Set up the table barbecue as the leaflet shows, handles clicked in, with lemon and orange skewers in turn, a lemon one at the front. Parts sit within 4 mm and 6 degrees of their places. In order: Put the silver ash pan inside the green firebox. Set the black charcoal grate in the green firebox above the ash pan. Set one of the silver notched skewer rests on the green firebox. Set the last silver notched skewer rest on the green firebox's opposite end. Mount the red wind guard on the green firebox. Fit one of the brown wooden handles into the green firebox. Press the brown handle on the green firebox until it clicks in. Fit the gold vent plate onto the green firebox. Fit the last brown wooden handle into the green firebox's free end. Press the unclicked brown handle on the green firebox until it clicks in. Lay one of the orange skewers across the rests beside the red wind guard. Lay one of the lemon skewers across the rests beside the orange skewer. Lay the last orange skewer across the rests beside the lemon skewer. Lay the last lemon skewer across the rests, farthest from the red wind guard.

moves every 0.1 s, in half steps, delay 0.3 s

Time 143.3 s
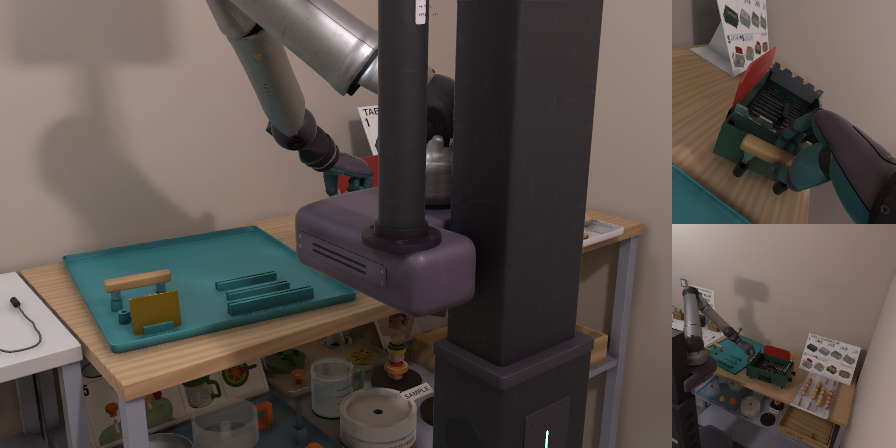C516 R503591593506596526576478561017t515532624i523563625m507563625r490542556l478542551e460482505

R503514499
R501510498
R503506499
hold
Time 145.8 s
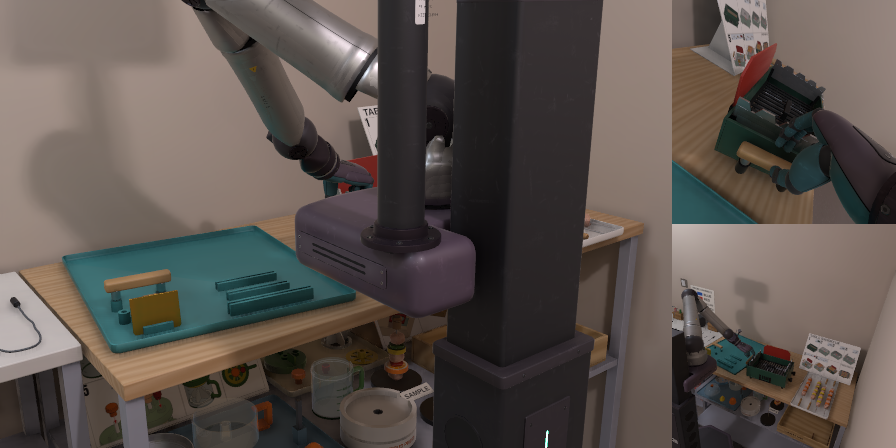C516 R502593592506596528576478561027t515527624i523568625m507570625r490542556l478542551e457486504

R490518494r500499504l501497504
R499512497499500497500r500498507l500499504
Rt500499500r500500504l500499503
Rr500501503
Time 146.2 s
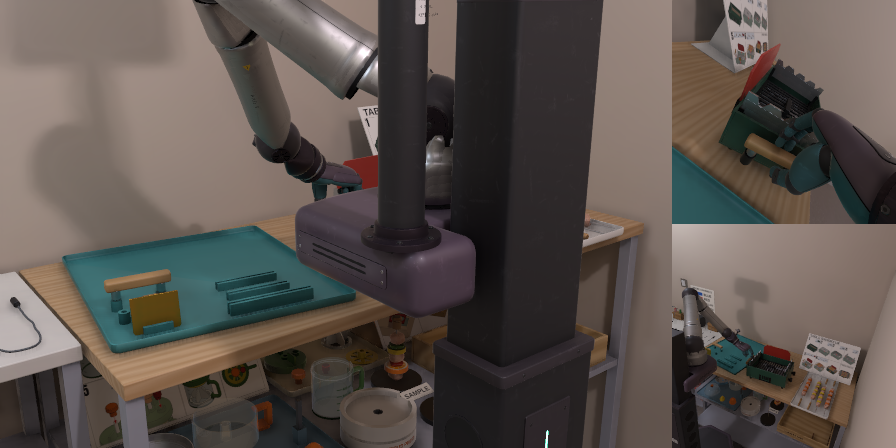C516 R498594590513596525575474561028t515526624i523568625m506570625r490542558l478541553e458484505

Rr500500502l501500502
Rm500499501l501500502
R501504498
R500510500r500499501
R500514500
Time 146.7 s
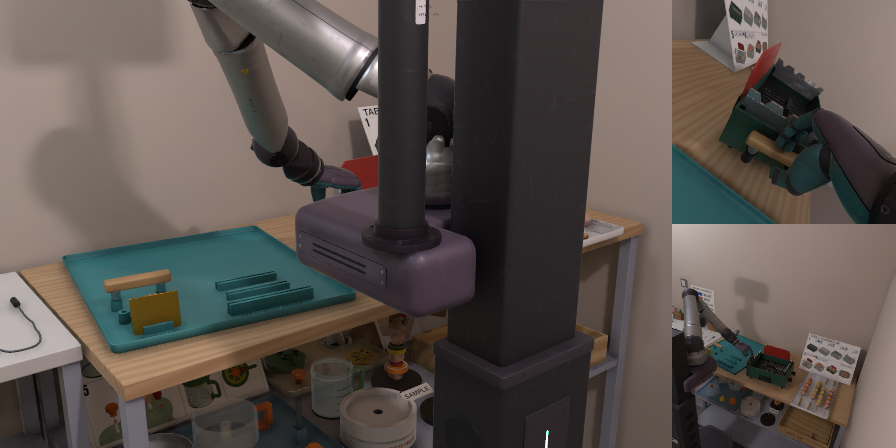C516 R498595590514596525575473561028t515525624i523568625m506569625r490541564l478539557e457485505

R500518500
R500522500m501499501
R500526500
R500530500m500499503
